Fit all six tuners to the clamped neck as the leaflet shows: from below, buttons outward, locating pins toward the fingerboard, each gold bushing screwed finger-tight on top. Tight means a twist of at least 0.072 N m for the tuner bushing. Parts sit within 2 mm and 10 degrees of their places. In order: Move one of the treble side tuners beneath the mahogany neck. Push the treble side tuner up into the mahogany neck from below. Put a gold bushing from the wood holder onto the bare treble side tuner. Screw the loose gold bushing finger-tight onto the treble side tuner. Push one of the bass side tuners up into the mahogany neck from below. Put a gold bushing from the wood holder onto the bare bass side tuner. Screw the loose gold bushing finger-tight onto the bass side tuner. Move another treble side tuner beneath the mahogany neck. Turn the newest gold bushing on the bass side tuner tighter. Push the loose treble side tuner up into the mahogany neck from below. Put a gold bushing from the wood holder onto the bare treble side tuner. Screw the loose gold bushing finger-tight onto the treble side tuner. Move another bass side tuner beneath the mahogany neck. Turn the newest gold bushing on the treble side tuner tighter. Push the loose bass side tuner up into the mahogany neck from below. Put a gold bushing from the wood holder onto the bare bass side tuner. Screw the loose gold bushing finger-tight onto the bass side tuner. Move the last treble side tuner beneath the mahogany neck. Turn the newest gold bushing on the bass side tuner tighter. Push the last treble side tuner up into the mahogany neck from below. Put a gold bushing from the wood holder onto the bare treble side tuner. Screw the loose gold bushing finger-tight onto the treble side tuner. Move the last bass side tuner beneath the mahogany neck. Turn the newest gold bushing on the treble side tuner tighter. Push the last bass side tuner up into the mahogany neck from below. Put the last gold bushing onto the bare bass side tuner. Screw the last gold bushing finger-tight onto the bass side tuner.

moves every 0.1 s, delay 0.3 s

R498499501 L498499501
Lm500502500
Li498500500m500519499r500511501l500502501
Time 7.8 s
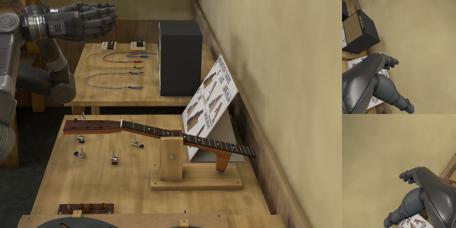C523 R448569585561484578579503439096t515488623i521606624m504606625r487607622l472604602e398622502 L441588677593486467465488407096t515512623i521394624m504394625r487393622l472396602e399664698

Li496500500m500544485r500542494l502524507
Li495500500m501554462r502563467l506554496
Lm502539457r503549448l507560468
Li498500500m502516471r502521458l505536455
Ll501510466
Lm500501494l500499485
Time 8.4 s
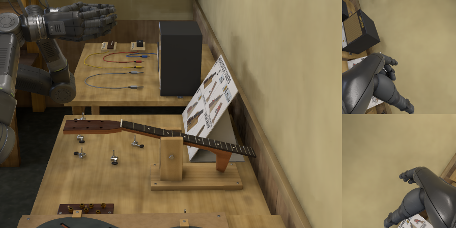C523 R448569585561484578579503439096t515488623i521606624m504606625r487607622l472604602e398622502 L441588677593486467465488407075t515512623i517395624m505448598r489451601l476440605e399664698

Lm500500495r500500498
Rm500498500 Lr500500498l500499497
Ri498500500m500481499r500489501l500498501 Lr500500498
Ri496500500m500456485r500458494l502476507 Lr500500498
Ri495500500m502446462r502437467l506446496 Ll501500500
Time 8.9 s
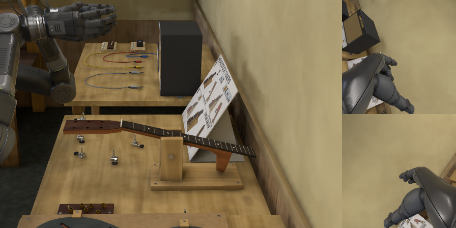C523 R448569585561484578579503439096t515488623i521606624m504606625r487607622l472604602e398622502 L441588677593486467465488407072t515512623i515394624m506456575r490461569l478461560e399664698

Rm502461457r503451448l507440468 Lr500499499
Ri498500500m502484471l505464455 Lr500499499
Rl501490466
Rm500499494l500501485
Rm500500495r500500498
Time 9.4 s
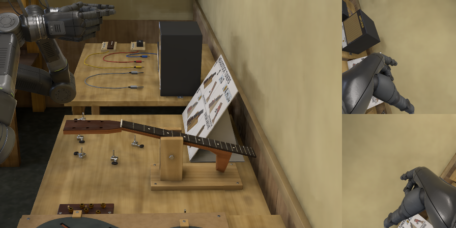C523 R448569585561484578579503439071t515488623i516604624m506544581r490539574l479538576e398622502 L441588677593486467465488407072t515512623i515394624m506456574r490460567l479461560e399664698

R499499501r500501496l500501497
R500501503500499501500r500501496
R501503506500497503500r500500498
R503507509501495505500r500500499
R504510512502494507500e501499501
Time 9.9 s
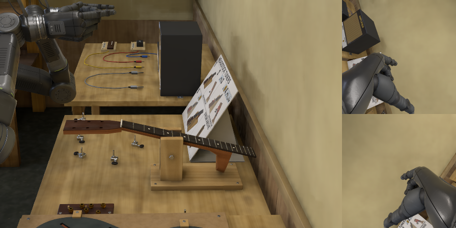C523 R448569586561485578579503439072t515488623i515606624m506544574r490540567l478539560e398622502 L441588677593486467465488407072t515512623i515394624m506456574r490460566l479461560e399664698

R506515516503492510500e501499501
R506518520503490512500e502499502
R506520523504489514500e504500504
R505523525505488516500e504501503
R504525527507486519500e504499505
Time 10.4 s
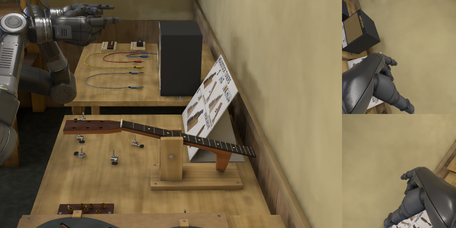C523 R450576592553490584584517449072t515488623i515606624m506544574r490540566l478539559e399622503 L441588677593486467465488407072t515512623i515394624m506456574r490460566l479461560e399664698

R503527528508486521500e504500504
R501527529510485523500e504499505
R499527530512485526500e505501505
R498527531514485529500e506501506
R498523530516486530500e507501508
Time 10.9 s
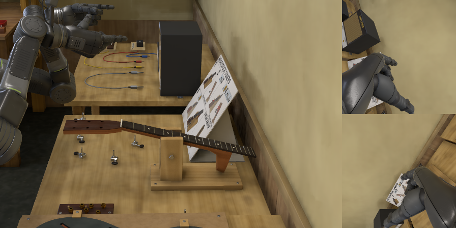C523 R452588605536493593583549472072t515488623i515606624m506544574r490540566l478539559e401622505 L441588677593486467465488407072t515512623i515394624m506456574r490460566l479461560e399664698

R498521529518487533500e507501508
R498517527520489535500e506500507
R499514525521491537500e507502508
R503510523523494538500e507500509
R508508520524496539500e507501509 L499499500
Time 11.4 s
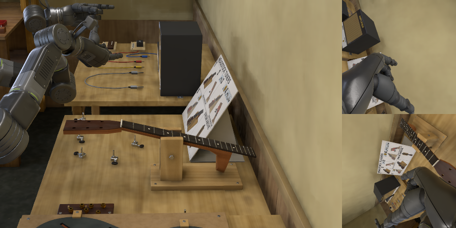C523 R451600620521481596548588507072t515488623i515606624m506544574r490540566l478539559e405623508 L441588677593486467465488407072t515512623i515394624m506456574r490460566l479461560e399664698

R515506517525499542500e507501509
R521504513525501542500e507502509
R528505509526504543500e507503509
R535506504526508544500e507504509
R542510500526511544500e508503511
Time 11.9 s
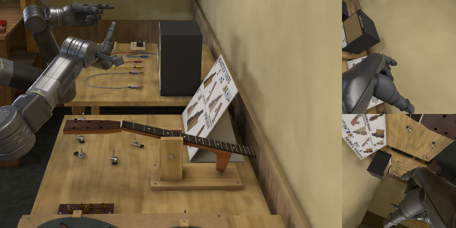C523 R456603628533463587490590542072t515488623i515606624m506544574r490540566l478539559e407623512 L441588677593486467465488407072t515512623i515394624m506456574r490460566l479461560e399664698

R547514496525513544500e507502510
R552521491525516543500e506502509
R554527485524519543500e505502508
R556534480523521543500e506501510
R553540475522523542500
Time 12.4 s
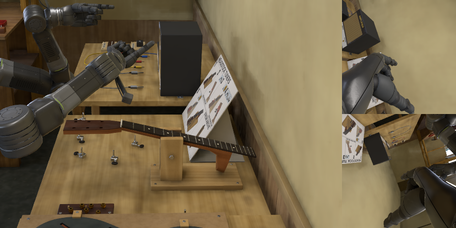C523 R477608628572471562449538577072t515488623i515606624m506544574r490540566l478539559e411624517 L441588677593486467465488407072t515512623i515394624m506456574r490460566l479461560e399664698

R551548471520525541500
R545552468518525538500
R540555465517526536500e506504510
R533558462516528535500e505504509
R526561461514528534500e504502509
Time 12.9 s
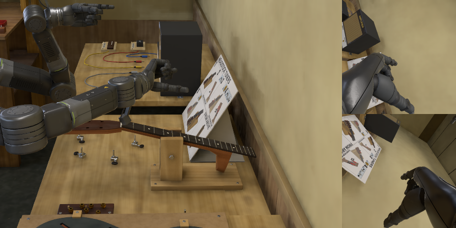C523 R505630616595517526478477595072t515488623i515606624m506544574r490540566l478539559e413625521 L441588677593486467465488407072t515512623i515394624m506456574r490460566l479461560e399664698

R518558460512527532500e505502509
R512557460511527530500e505500510
R505555461510527528500
R500548464509526525500
R495545467507524523500e504501509
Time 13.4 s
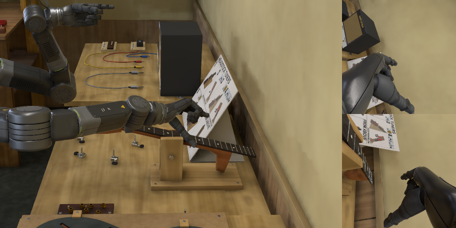C523 R519664594572569493546460580072t515488623i515606624m506544574r490540566l478539559e416626526 L441588677593486467465488407072t515512623i515394624m506456574r490460566l479461560e399664698

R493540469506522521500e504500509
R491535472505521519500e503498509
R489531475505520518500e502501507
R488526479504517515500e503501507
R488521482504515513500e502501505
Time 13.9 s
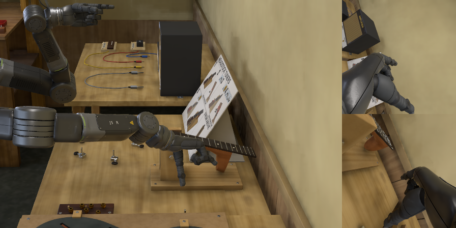C523 R517685578539591482582475552072t515488623i515606624m506544574r490540566l478539559e417627529 L441588677593486467465488407072t515512623i515394624m506456574r490460566l479461560e399663698

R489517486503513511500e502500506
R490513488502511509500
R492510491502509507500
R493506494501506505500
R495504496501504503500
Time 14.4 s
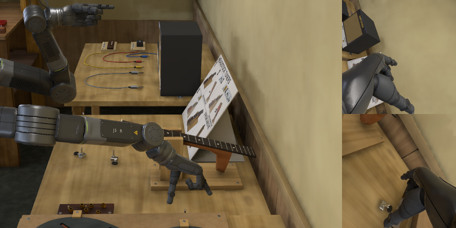C523 R511698568510598482597495526072t515488623i515606624m506544574r490540566l478539559e418627532 L441588677593486467465488407072t515512623i515394624m506456574r490460566l479461560e399664698

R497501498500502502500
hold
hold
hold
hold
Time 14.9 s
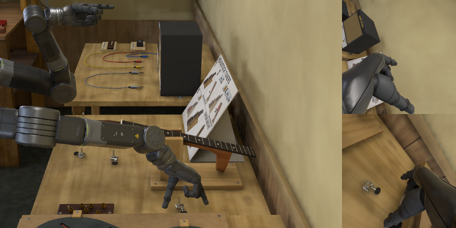C523 R509700566503598483598500519072t515488623i515606624m506544574r490540566l478539559e418628532 L441588677593486467465488407072t515512623i515394624m506456574r490460566l479461560e399663698

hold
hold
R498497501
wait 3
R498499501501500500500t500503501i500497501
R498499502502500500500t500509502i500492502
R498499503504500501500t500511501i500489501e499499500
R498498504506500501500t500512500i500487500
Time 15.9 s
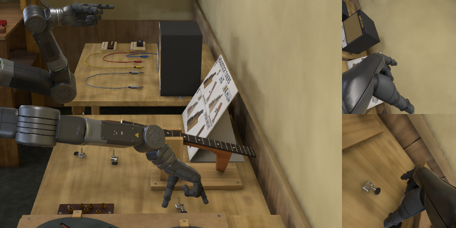C523 R509700566503598483598500519072t515488623i515605624m506544574r490540566l478539559e418628532 L441588677593486467465488407072t515512623i515394624m506456574r490460566l479461560e399664698

R498498505508501501500t500510500i500489500
R497499506509501501500t500511500i500488500
R497500506510501502500t500513500i500487500
R497499506510500502500t500511500i500488500
R497499506510501502500t500510500i500495500
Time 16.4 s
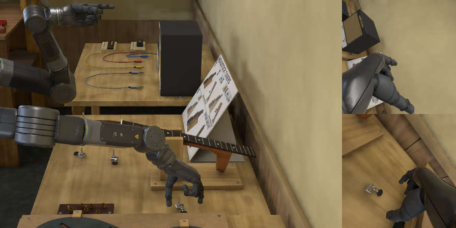C523 R508700568501600492598500518046t515504625i515587625m506544574r490540566l478539559e418628530 L441588677593486467465488407072t515512623i515394624m506456574r490460566l479461560e399664698

R497499507509501501500t500508500i500495500
R497499507509501501500t500500499i500496499
R497499506510500501500t500504499i500490499m500500498r500501498l501500498
R497499506510501501500t500499500i500501500m500500501r500501500l501500500
R497499506510501501500t500506500i500497500m501500500r500500499
